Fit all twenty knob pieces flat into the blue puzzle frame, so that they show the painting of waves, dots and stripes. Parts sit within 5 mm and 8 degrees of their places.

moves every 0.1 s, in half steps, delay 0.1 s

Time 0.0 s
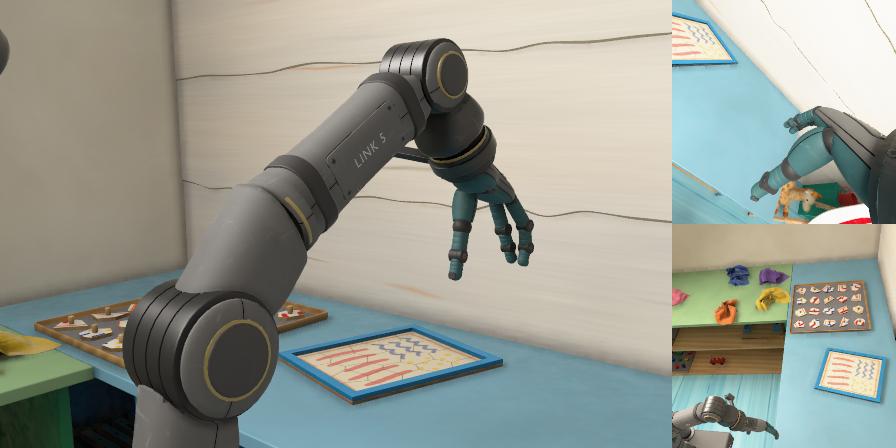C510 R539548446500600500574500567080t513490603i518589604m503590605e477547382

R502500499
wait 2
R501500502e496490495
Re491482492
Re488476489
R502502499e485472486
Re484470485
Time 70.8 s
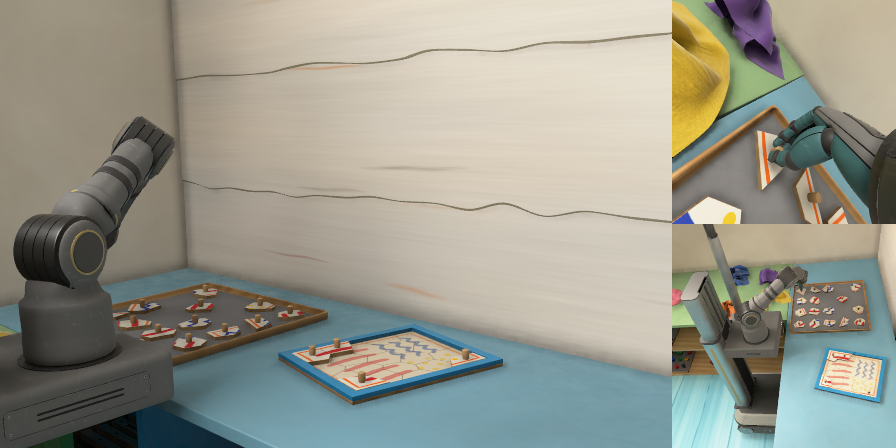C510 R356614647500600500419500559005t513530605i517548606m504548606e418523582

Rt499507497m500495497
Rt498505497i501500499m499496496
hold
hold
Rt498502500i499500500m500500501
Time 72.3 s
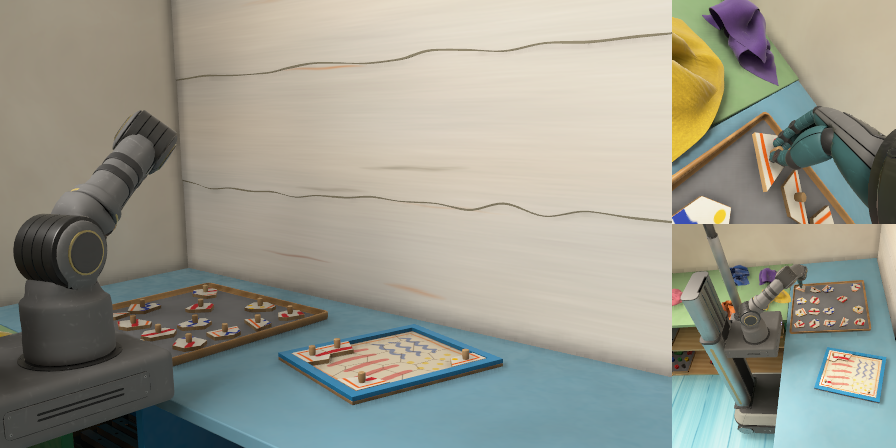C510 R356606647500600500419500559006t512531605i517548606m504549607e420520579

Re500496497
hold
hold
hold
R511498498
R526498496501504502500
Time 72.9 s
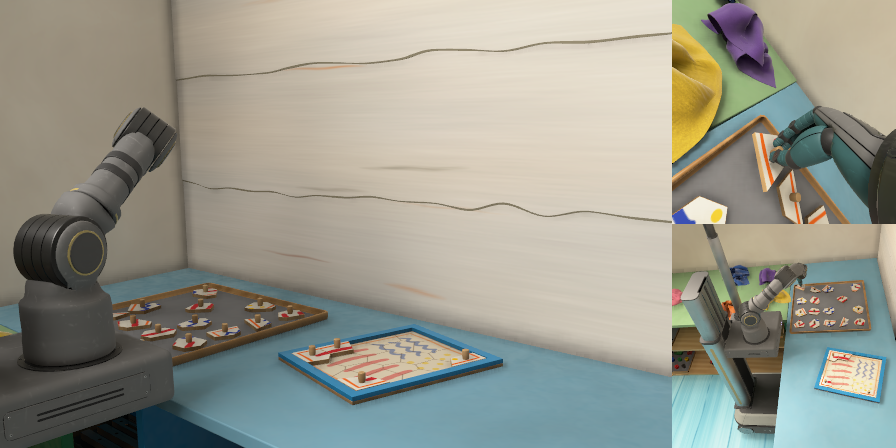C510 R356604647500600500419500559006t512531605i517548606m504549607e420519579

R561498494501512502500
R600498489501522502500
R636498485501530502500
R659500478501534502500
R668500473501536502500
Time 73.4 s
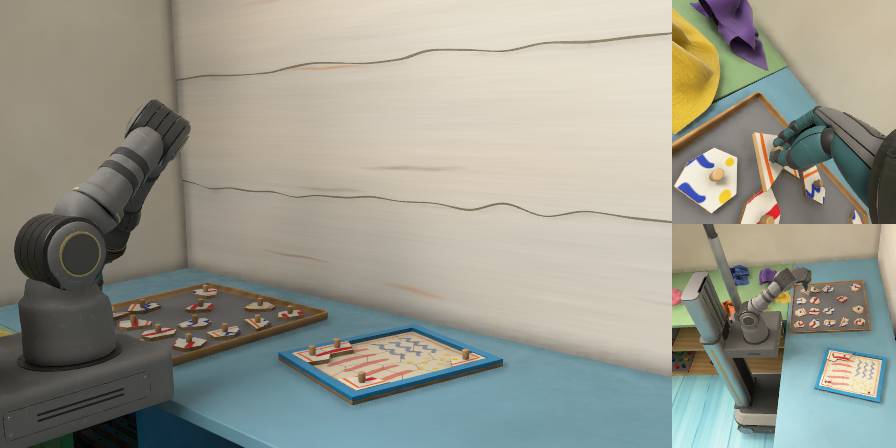C510 R377604644499600501430499571006t512531605i517548606m504549607e430515569

R672500469502538499500
R670498463502538499500
R667498460502538499500
R663500453501538502500
R659500445501538502500
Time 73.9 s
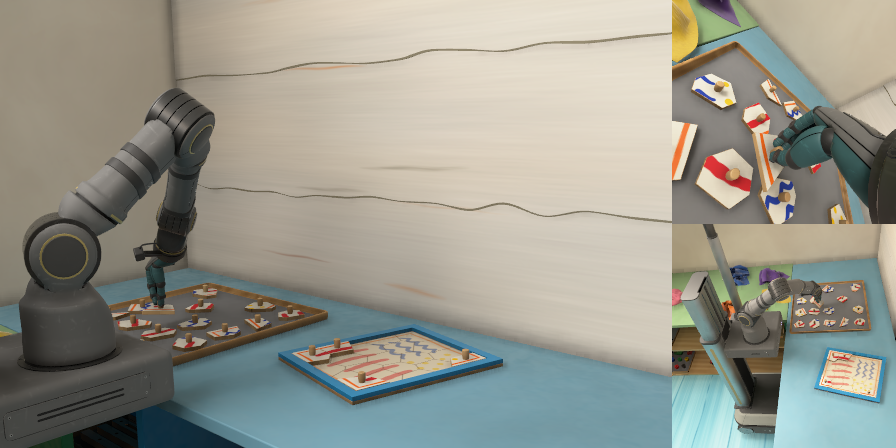C510 R413604636500600503452497588006t512531605i517549606m504549607e442512551

R654500436503538500500
R651498429502538499500
R647498422502538499500
R642500413502538499500
R638500406502538499500
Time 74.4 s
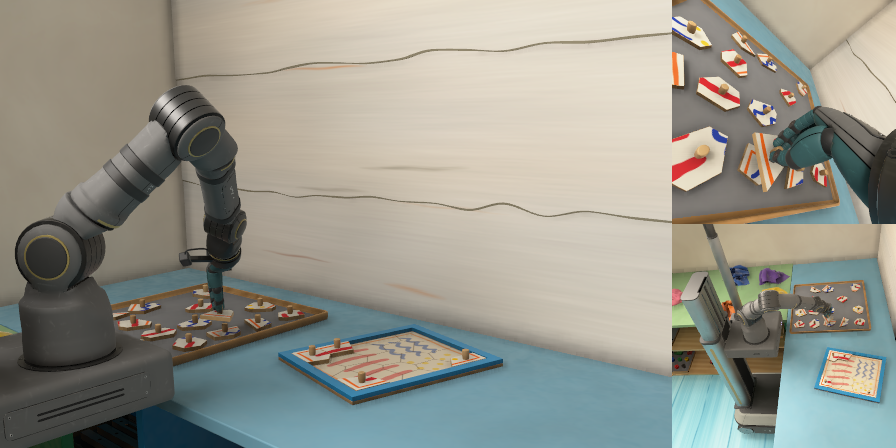C510 R444604620501600505478495597006t512531605i517549606m504549607e448512530

R634500398502538499500
R630500391502540499500
R628500385502538499500
R623500379502538499500
R619500377502538499500
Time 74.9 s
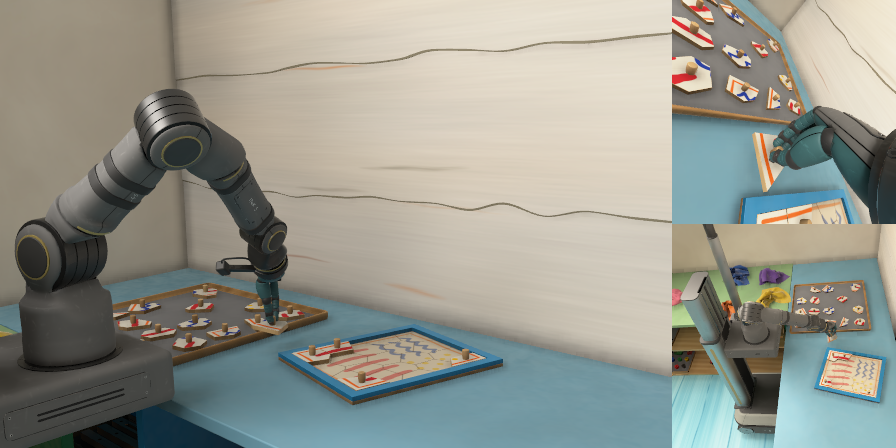C510 R472604597503600506506494600006t512531605i517549606m504549607e445514509

R610502380502536499500
R599504389502532499500
R581508407500526500500
R561510430500520500500
R538510456499514498500
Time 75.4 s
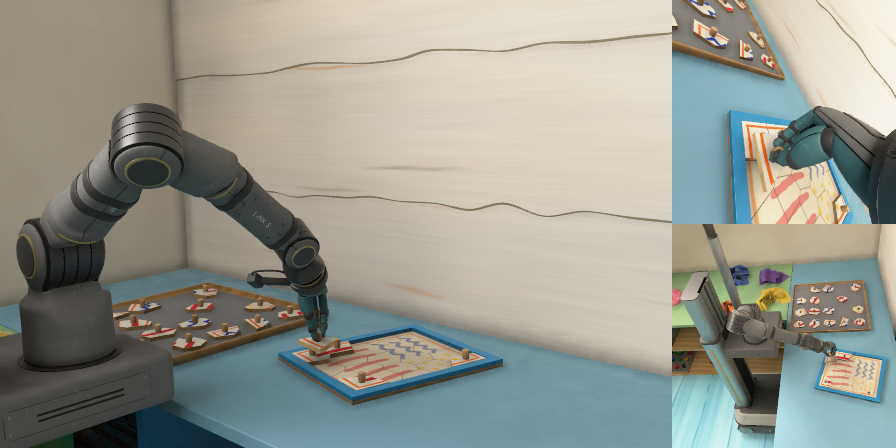C510 R491605574504600506528493596006t512531605i517549606m504549607e441518495

R521508476
hold
R503502497
hold
hold
hold
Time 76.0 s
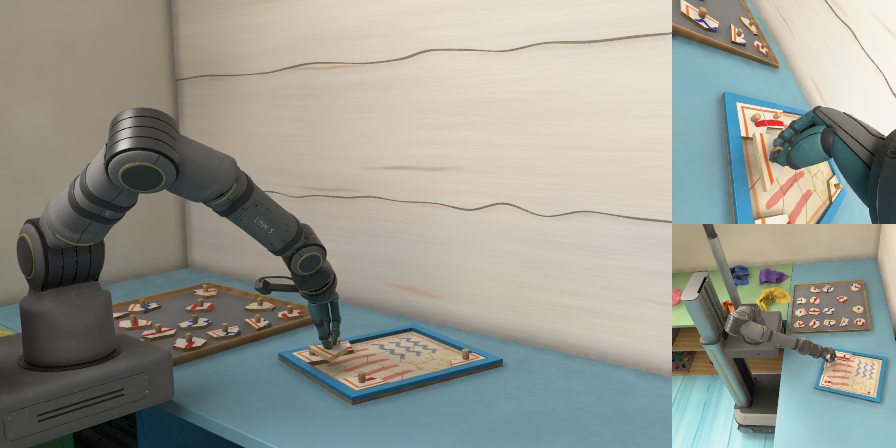C510 R494606571505600506531493595006t512531605i517549606m504549607e441519494

hold
hold
R500500503
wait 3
R498512501
R498522501502500499500
R498528501
R500526500
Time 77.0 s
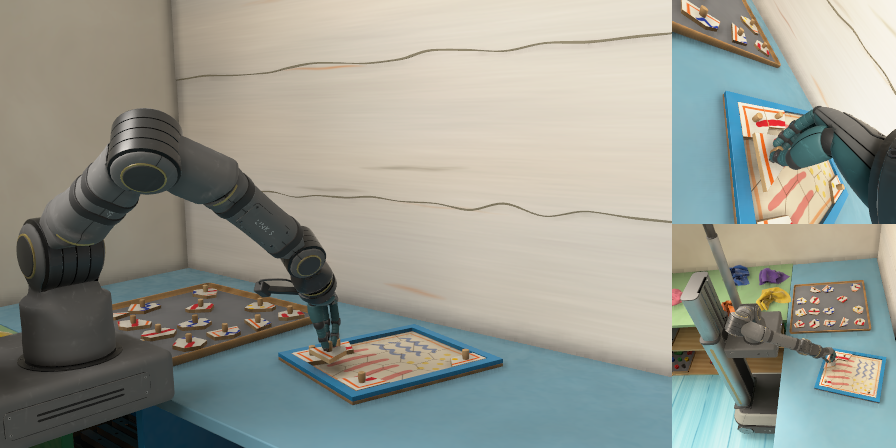C510 R493608571506600506531493595006t512531605i517549606m504549607e442519495

R498522501
R500518500
R498512501
R496506501
R494504502
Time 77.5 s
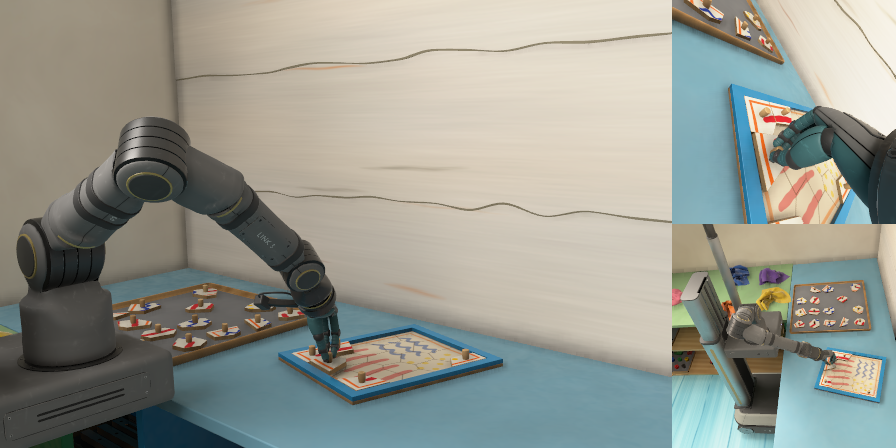C510 R493613571506600506531492595006t512531605i517549606m504549607e444522495

R494504502
R497506503
R500506500
R501506502
hold
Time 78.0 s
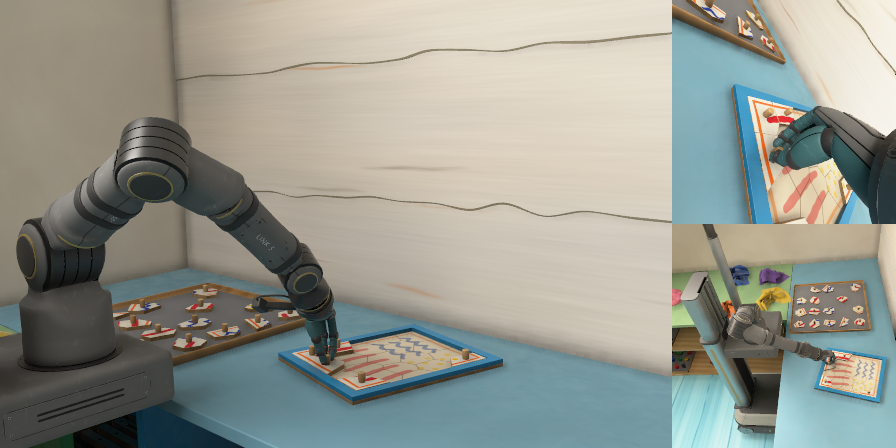C510 R492614571506600506531492595006t512530605i517548606m504549607e444522495

hold
Rt500501498i501499499m499498497
Rm498499497
Rt500502497i501498499
R500500500t500503498m499497497
Rt500504499i500499500m500495498
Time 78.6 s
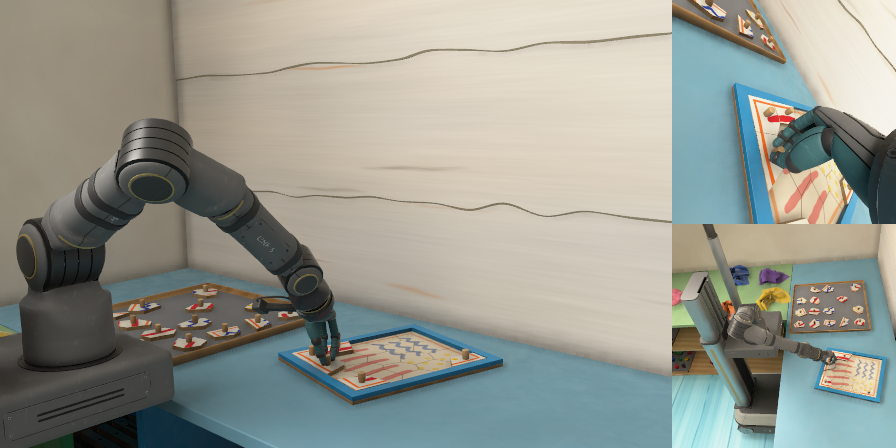C510 R492614571506600506531492595006t512530603i518547605m502549605e444522495

Rt501505500i499500501m501494499
hold
Rt499489499i500507500m500507499
Rt499491498i500507500m499507499
Rt500493498m499507499
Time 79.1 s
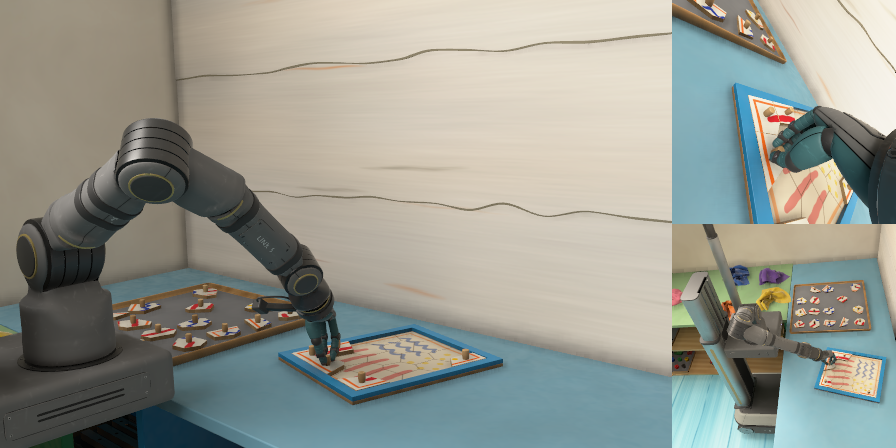C510 R492614571506600506531492595007t512529604i518548606m502548605e444522495

Rt499494499i500507499m500508499
Rt500497501i500507499m501507500
Ri500505500m501505502
Rt500499502m501502502
hold
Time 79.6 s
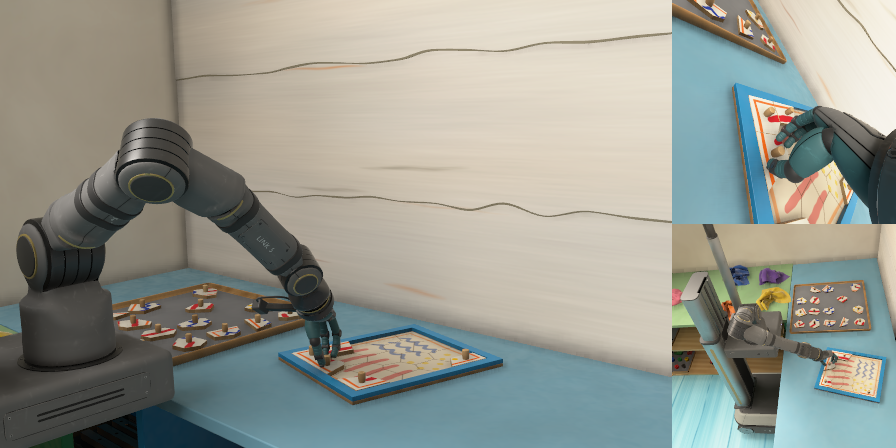C510 R492614571506600506531492595028t511519603i518560605m503561605e444522495

hold
hold
R500484500t502502500i500499500
R498470501t502501500m500498500
R497458503
R494458508500496500500
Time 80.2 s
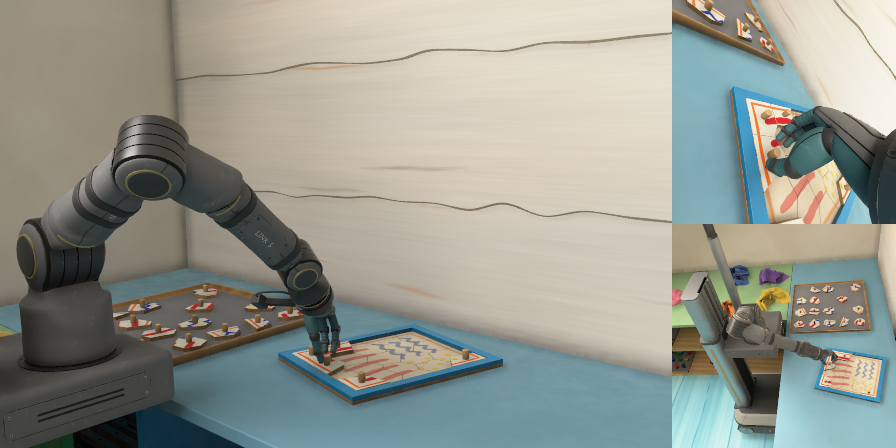C510 R492610572506600506531492595026t513520604i518559605m503559605e442520495

R471468525500486500500
R447482546498472501500
R415492572498456501500
R390498593497446503500
R373500604497438503500
